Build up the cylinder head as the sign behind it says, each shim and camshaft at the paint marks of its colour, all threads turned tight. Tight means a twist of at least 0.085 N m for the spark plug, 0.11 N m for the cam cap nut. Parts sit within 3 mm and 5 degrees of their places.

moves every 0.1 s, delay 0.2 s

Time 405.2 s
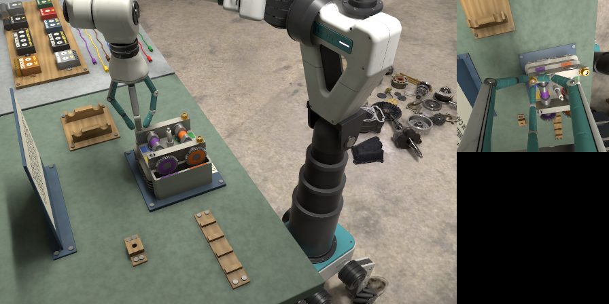C542 R447661449500600500596500473022t500483700i515509700m485509700e446602536

Rt500502499i499499499m502499499
R502499500500501500500t500508496i491495496m509495496
R502499500500506500500t500513494i485491493m515491493
R502499500500511500500t500512496i486492495m514492495
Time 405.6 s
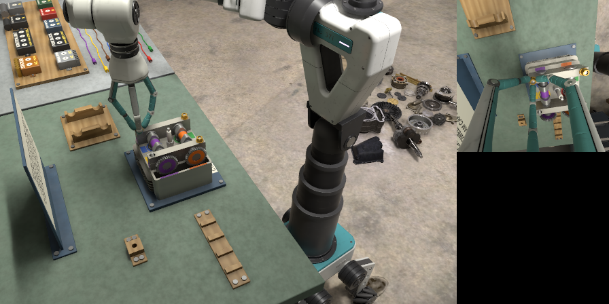C542 R447661449500600500596500473013t500487700i512507700m489506700e446602536

R502498500500512500500t500518493i478487490m522488490
R502498500500511500500t500525490i471483485m529483485
R502498500500509500500t500524490
R502498500500508501500i472485486m527483486
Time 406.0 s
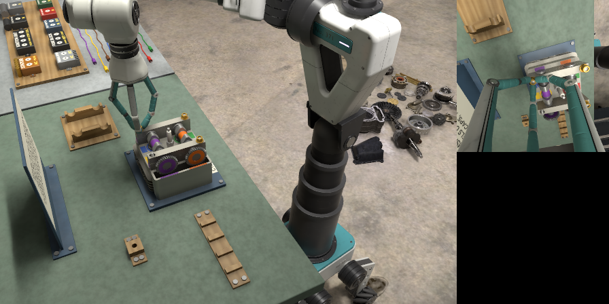C542 R447661449500600500593500464009t500489699i510505698m491505699e446602536

R502498500500508501500t500525489i468483483m530481483
R502498500500507500500t500528488i465482481m532479481
R502498500500507500500t500530486i461480478m535476478
R502498500500507500500
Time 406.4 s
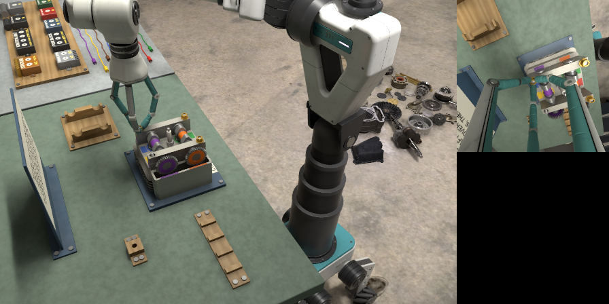C542 R447661449500600500589500455008t500490698i510505698m492506698e446602536

R502498500500507500500i461481478
R502498500500507500500t500530486i460481477m536475477
R502498500500507500500
R502498500500507501500t500531486i459480477m536474476
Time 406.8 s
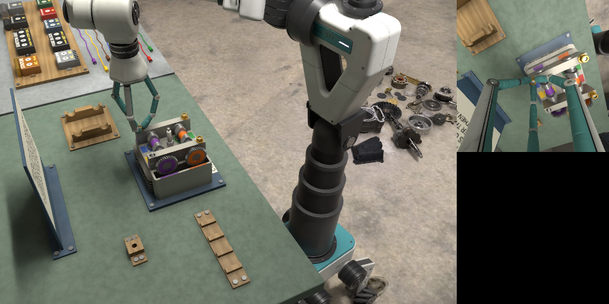C542 R446661449500600500586500449007t500490698i510504698m493506698e446602536

R502498500500507501500i458480476m537473476
R502498500500508500500
R502498500500508500500i458481476m536473476e501498503
R502498500500507500500
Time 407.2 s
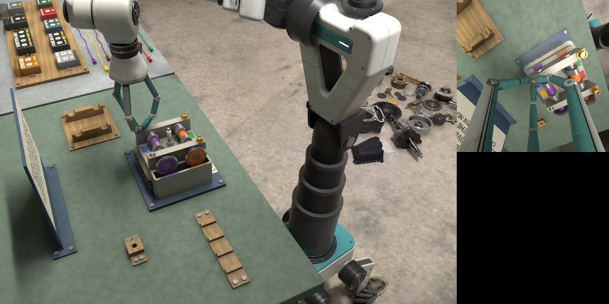C542 R446661449500600500581500441007t500490698i510505698m493506698e446602536

R502498500500507501500
R502498500500507500500
R502498499500507500500t500530486i458482476m535473476
R502498499500507500500
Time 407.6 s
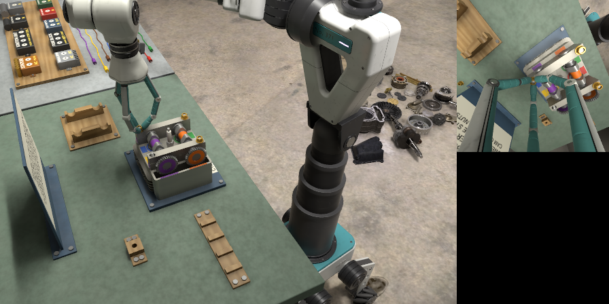C542 R446661449500600500575500434007t500490698i510505698m493506698e446602536

hold
Rt500531486i457482476m536471476
Rt500532486i456482475m536471475
hold
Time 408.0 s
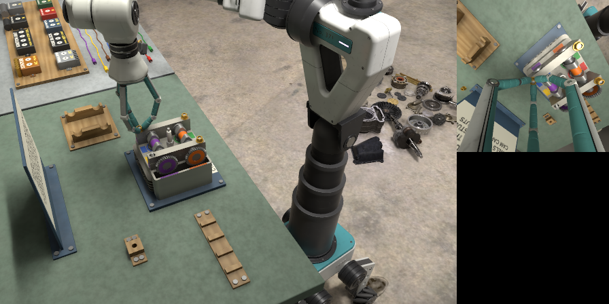C542 R446661449500600500570500429007t500490698i510504698m493506698e446602536

hold
Rt500516494i476491490m519484490
Rt500500499i500500501m500500501
Rt500499500i501500500m499501500
R502498500t500499500i501501500m499501500
Rt500499500i501501499m498501499
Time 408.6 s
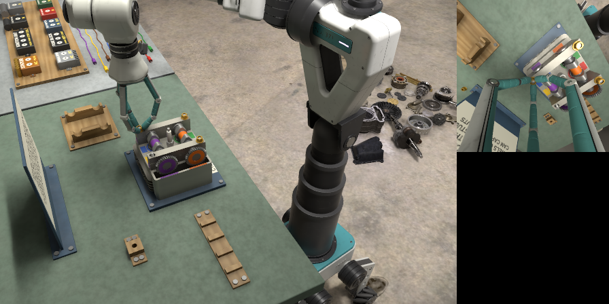C542 R446661449500600500570500429009t500489698i511505699m492506698e446602536

Rt500499500i501502500
Ri501501500
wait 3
R502499500500498500500
R502499500500495500500
R502499500500492500500t500499500m498501501
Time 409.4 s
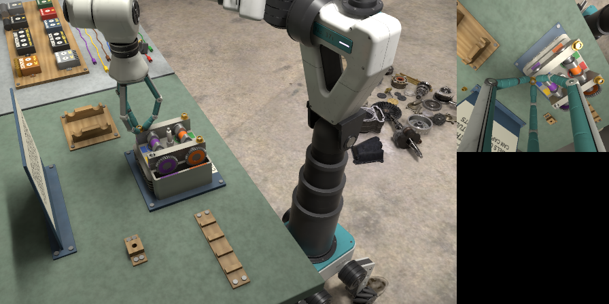C542 R447661449500600500570500428015t500486698i513506699m490508698e446602536

R502499500500488500500
R501499499500472501500t500499500i501501500
R501499499500454501500t500498500m498500500
R502498499500441500500t500498501i501502501m497500501e500502501
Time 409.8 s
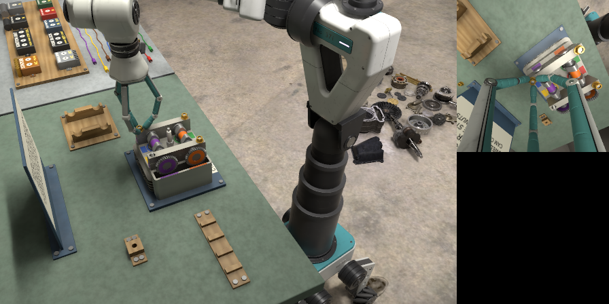C542 R447661449500600500577500437016t500485699i513506699m488509699e446602536

R502498500500436500500t500498501
R502498500500434500500
R501499500500437501500
R501499500500455501500e501500502
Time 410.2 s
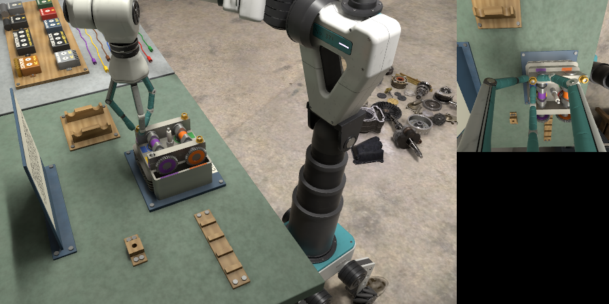C542 R447661449500600500600500498021t500483699i515508700m485509700e446602536

R501499499500475500500
hold
hold
hold
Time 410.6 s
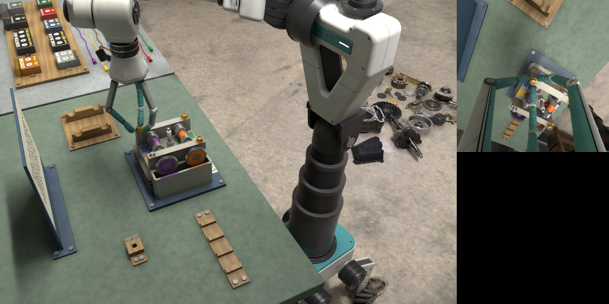C542 R447661449500600500590500544021t500483699i515508700m485509700e446603536

hold
R502498500t500505500i495497500m505497500
hold
Rt500505500i495497500m505497500
Rt500504499i495497498m505497498
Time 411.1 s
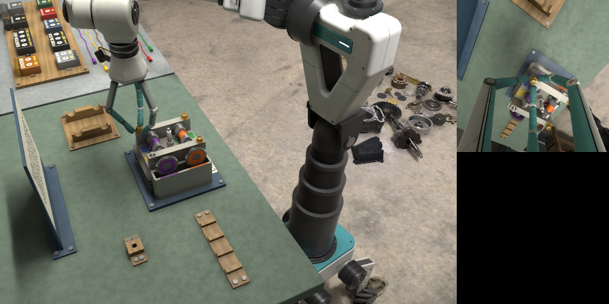C542 R447661449500600500589500547019t500484700i514508700m486508700e446603536

Rt500510496i486492494m514492494
Rt500513494i482490491m518490491
R502499500500505501500t500511496i484491493m515491493
R502498500500513501500t500511496i483490493m516491493
R502498500500519500500t500516494i478487490m522488490
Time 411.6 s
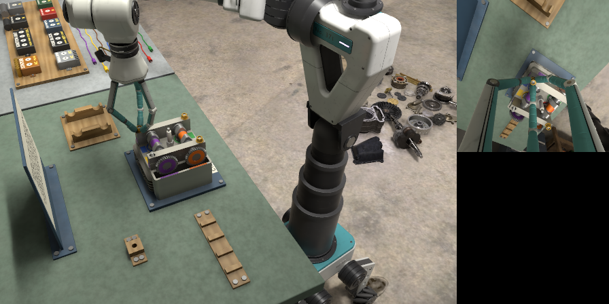C542 R447661449500600500589500546009t500489698i510506699m491505699e446603536

R501498499500522500500t500517493i477487489m523487489
R501498500500520500500
R502498500500517500500t500516494i476489489m521485489
R502498500500514500500t500516494i474489488m521484489
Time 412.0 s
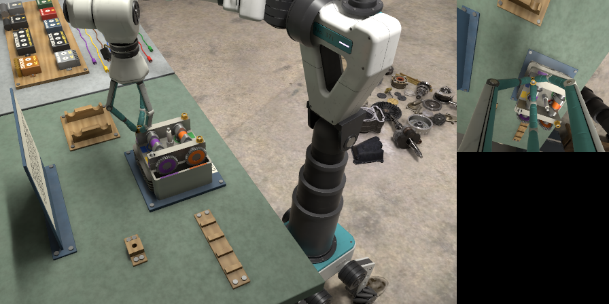C542 R447661449500600500595500530008t500490698i510504699m492506699e446603536

R502498500500511500500t500517493i473490487m521483488
R502498500500509500500t500519492i470489486m522481487
R502498500500507500500t500522491i466488484m525479485
R502498500500507500500t500526489i461486480m530476482
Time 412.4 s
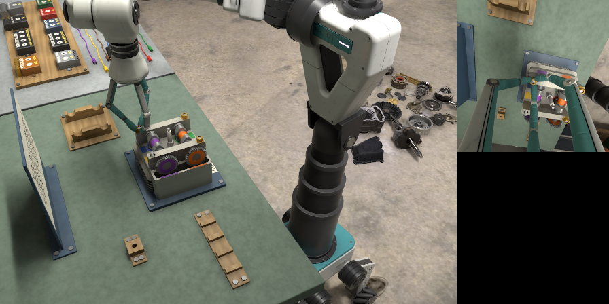C542 R447661448500600500599500512008t500490698i511503699m493507699e446603536

R502498500500507500500t500528488i458485478m532474480
R502498500500507500500t500527488i458486478m531473480
R502498500500507501500i459487479m530473480
R502498500500507501500
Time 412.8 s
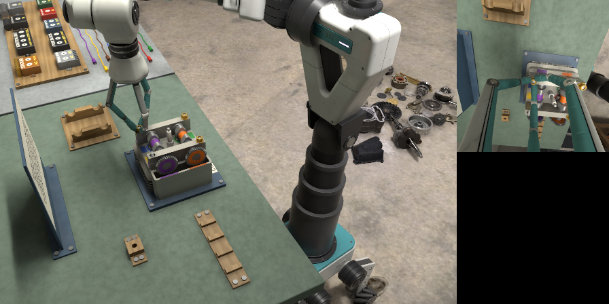C542 R447661448500600500600500503008t500490698i512503699m494507698e446603536

R502498500500507501500t500526488i459488479m529473481
R502498500500507500500
R502498500500507500500i458488478m529472480
R502498500500507500500t501527488i456488477m530470479
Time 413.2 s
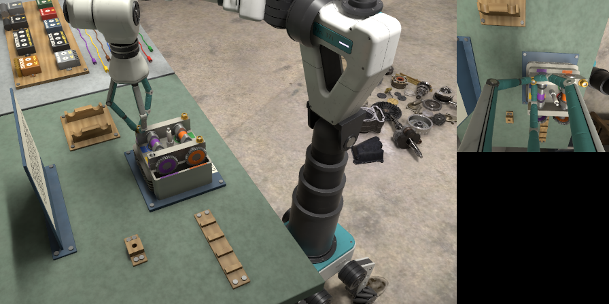C542 R447661448500600500600500495008t500490698i511503699m494507698e446603536

R502498500500507500500t501528487i455488476
R502498500500507500500t501528487m531469478
R502498500500507500500t501528487i454489476m530469478
R502498500500507501500t501528487
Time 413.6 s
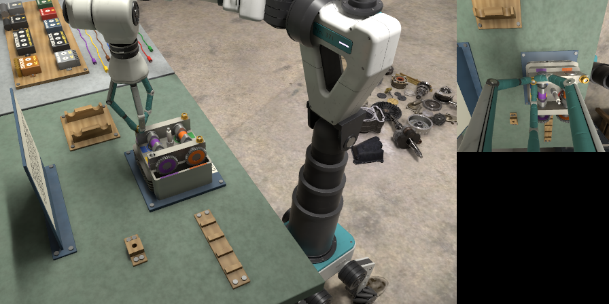C542 R447661448500600500599500488008t500490698i511503699m493507698e446603536

R502498500500507501500
R502498500500507501500t501528487i454490476m530468478
R502498500499508500500
R502498500499507500500t501528487i453491476m529467478
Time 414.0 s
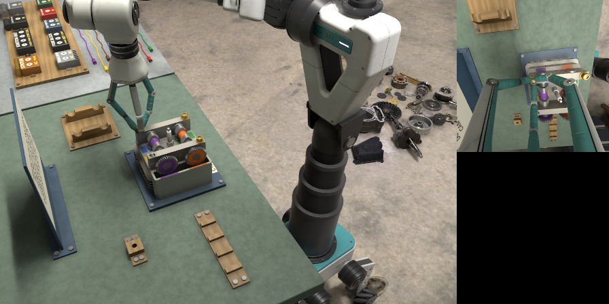C542 R447661448500600500598500480008t500490698i511503699m493507698e446603535

hold
hold
Rt501528488i453492476m529466478
hold
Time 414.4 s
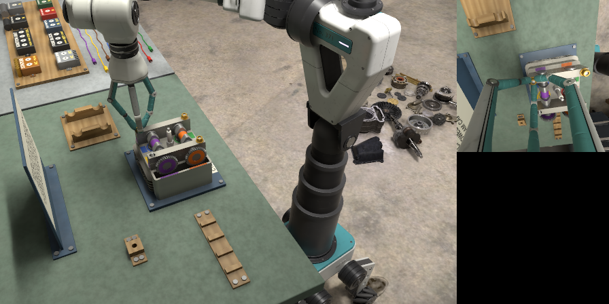C542 R446661448500600500596500474008t500490698i511503699m493507698e446603536

Rt501528488i452492476m528465478
Rt501521491i465488483m526478485
Rt500507497i487498496m508490496
Rt500499500i501500500m499500500
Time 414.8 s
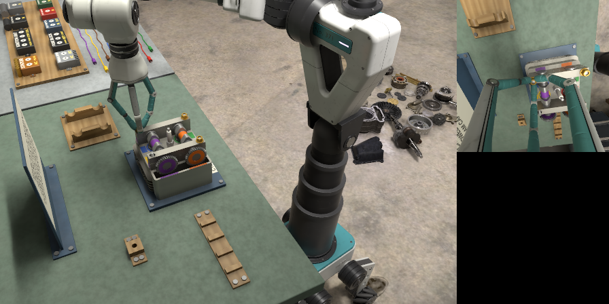C542 R447661449500600500596500474008t500490698i511503699m493507698e446603536

Rt500499500i501501500m498500500
Rt500499500i501502500m498501500
Rt500499500i501502500m498501500
Rt500498500i502502500m498501500
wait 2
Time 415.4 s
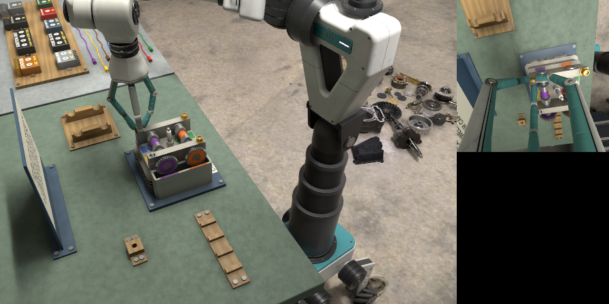C542 R447661448500600500596500473014t500487698i514505699m491509699e446603536

Rt500499500i501502500m497500500
R501496500t500498501i500502500m496500500
R500485501t500498501i500502500
R496472503500499500500t500498501i500502500m497500501e502486502
R483462508500492500500e503484505
R469461514500484500500
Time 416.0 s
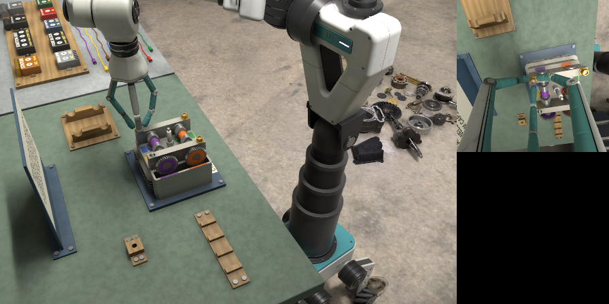C542 R447660449500600500596500473020t500484699i516507699m487509699e446602536

R455467520500474500500t500499500
R447475524500468500500
R443482524500464500500
R440486522499462500500
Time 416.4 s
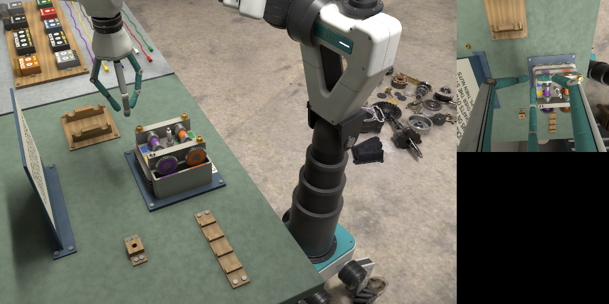C542 R437647453500600499599499488023t500483699i516509699m484509700e447598538

R438488516499461500500
R437489510499461501500
R437489501499461501500
R438490494499461501500
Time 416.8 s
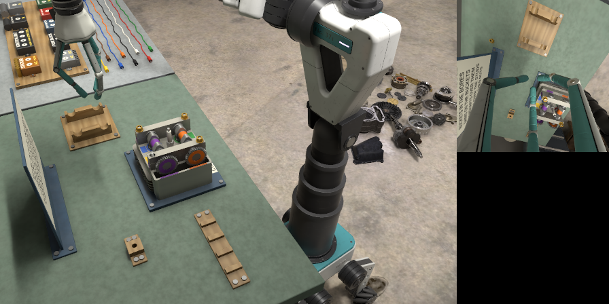C542 R417642460502600499595498531023t500482699i516509699m484509700e448597539

R439491485499461501500
R440494479499461501500
R445506475498462502500
R451521475498462502500
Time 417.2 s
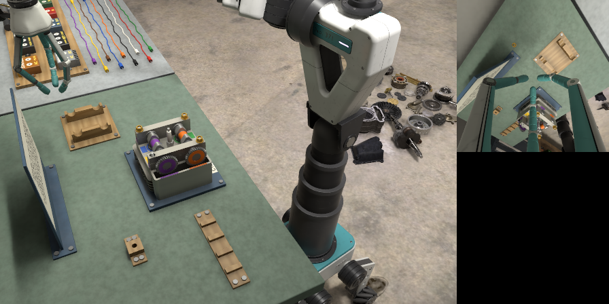C542 R395639460504600498572499569023t500482699i516509699m484509700e445594527

R461538479498461502500
R471551483498461502500
R482560487498461502500
R489563490498462502500
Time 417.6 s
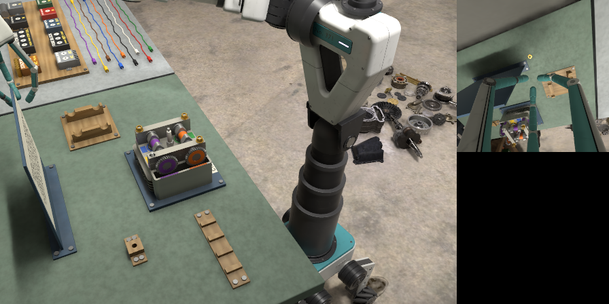C542 R379643453505600497540500592023t500482699i516509699m484509700e444593506

R495563493498462502500
R499562495498464502500
R502555496498474501500
R503544498498485501500
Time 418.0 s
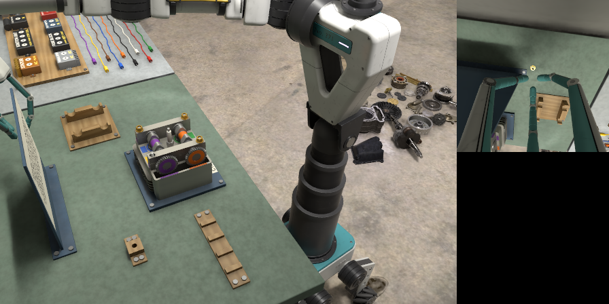C542 R371666448505600497490503599023t500482699i516509699m484509700e444602498

R503527499
hold
R503503500500499500500
hold
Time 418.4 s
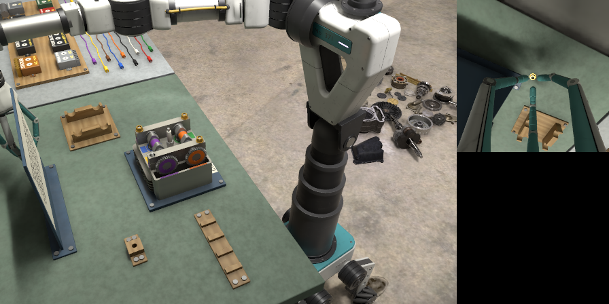C542 R371681447505600497468505595023t500482699i516509699m484509700e443611499

hold
hold
R503500500500499500500
R504503500500497501500
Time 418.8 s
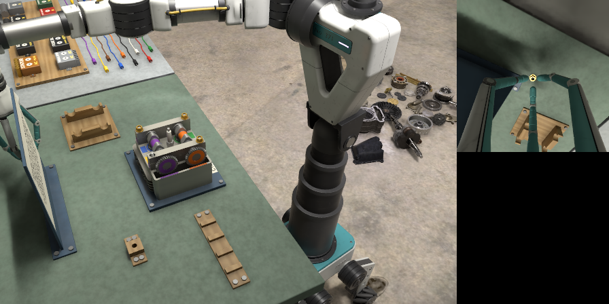C542 R371684447505600497466505594023t500482699i516509699m484509700e443611499

R504508500
R504511500
R503513500
R503513500
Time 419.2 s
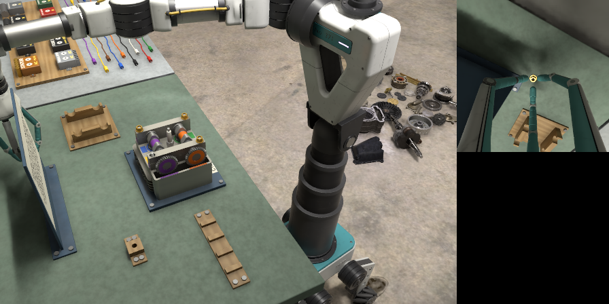C542 R371686447504600497464505593023t500482699i516509699m484509700e443612500

R503509500
hold
hold
hold
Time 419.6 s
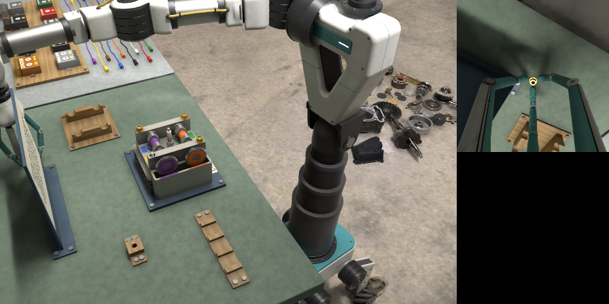C542 R372690447504600497464505593023t500482699i516509699m484509700e443614500

hold
R502498500
Rt500505500i496498500m505497500
hold
Ri496498500m505497499
Rt500505500i496498500m505497499
Ri496498500m505497500
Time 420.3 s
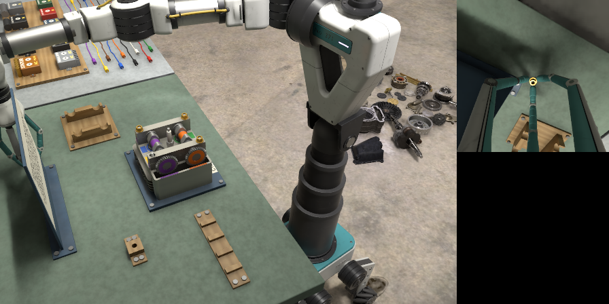C542 R372690447504600497464505593016t500486699i513507699m488507700e443615500

Rt500501500i499500500m500499500
Rt500503498i494496497m505496497
Rt500508497i489493495m511494495
Rt500511496i486492494m514492494
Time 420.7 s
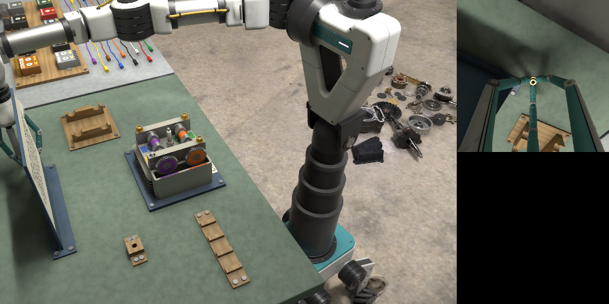C542 R372690447504600497464505593011t500488700i511507700m490506700e443615500

Ri487493495
R502491503
R501479508
R499468521
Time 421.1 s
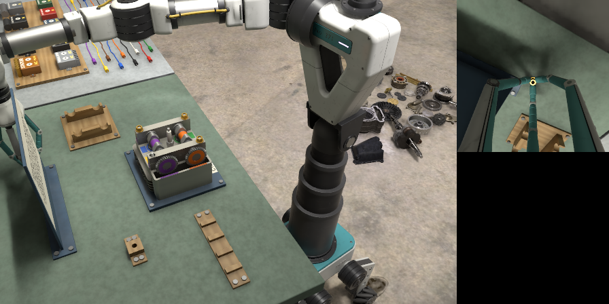C542 R372690447504600497464505593009t500489699i510506699m491505699e443615500

R498463538
R505463548
R519461548
R537461537500496499500
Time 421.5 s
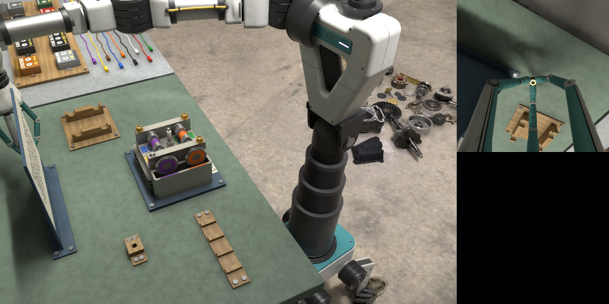C542 R371682453504600497464504593009t500489699i510506699m491505699e443611506

R551461523500490500500
R560463509500478500500
R565465500499462501500e510490540
R567467493499450501500
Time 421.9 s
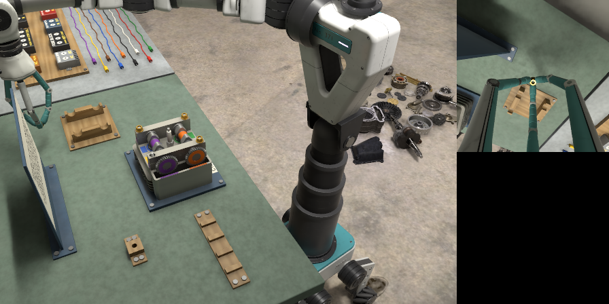C542 R380669467504600497460505592009t500489699i510506699m491505699e444607528

R567471486499443501500
R566474478499441501500
R563476471499440501500
R562479466499440501500
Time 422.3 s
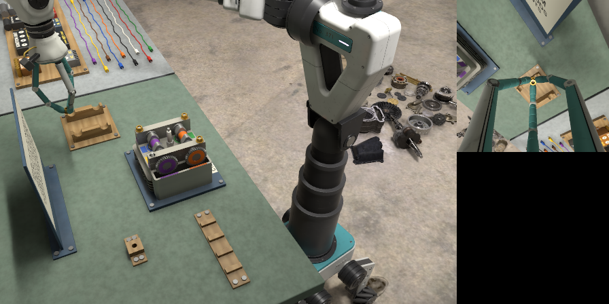C542 R401658466503600497421504561009t500489699i510506699m491505699e448603540

R560481462500440501500
R559483460500440501500e494491476
R558484457500440501500e493492469
R557485456500441501500e493493464
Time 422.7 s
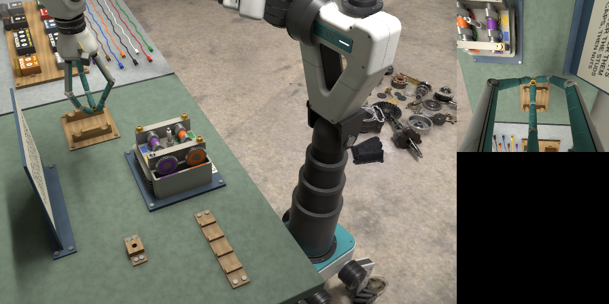C542 R419652457502600498400502504009t500489699i510506699m491505699e447602538

R557486455500441501500t500509497i488492495m514493495e494492462
R556492456500441501500
R555501457500441501500
R546514464500451500500e498497468
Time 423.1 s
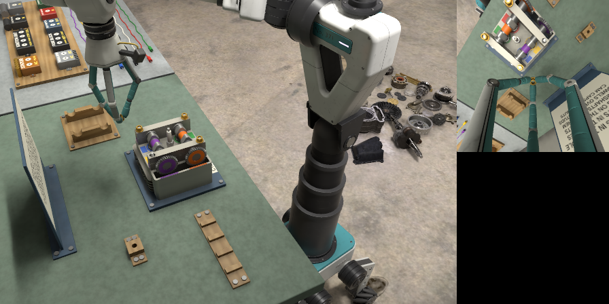C542 R441647440501600499427500431009t500489699i510506699m491506699e444598525

R531525476500469500500e499502481
R517526488500485500500e499506494
R508517496i486494495m512492495e499508501
R503508499e500504501
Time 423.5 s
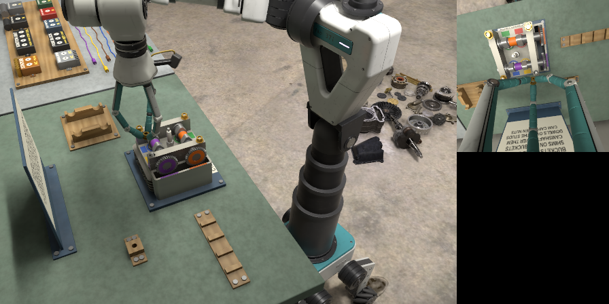C542 R456650427500600500477500403009t500489699i511505699m492506699e443597513

hold
hold
hold
hold
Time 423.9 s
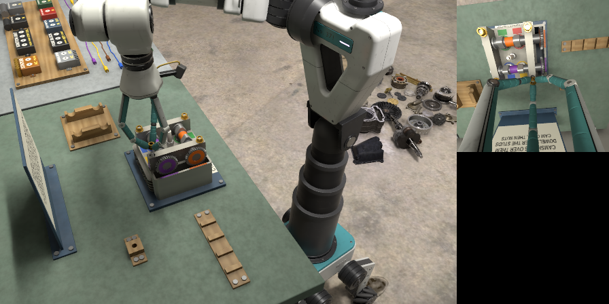C542 R458654426500600500482500402009t500489699i510506699m491505699e443598512

hold
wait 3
R500501499
R500504499
R500507500
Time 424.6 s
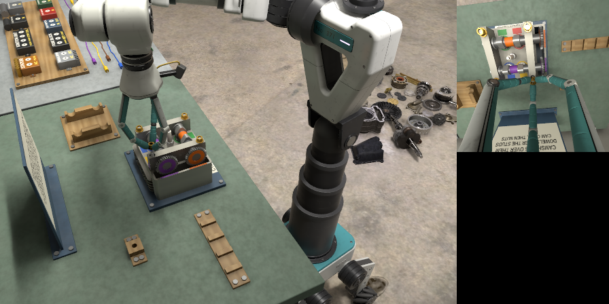C542 R457655426500600500482500402009t500489699i510506699m491505699e443598512

R501509500
R501510500
R502509500
R502506500
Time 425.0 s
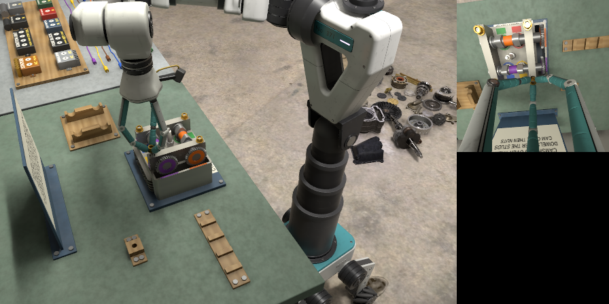C542 R457657426500600500482500402009t500489699i510506699m491505699e443599512

hold
Ri487492495m514493494
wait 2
R502499500500523500500t500514494i480488491m520489490
R502499500500547500500t500518493i476486489m524486488
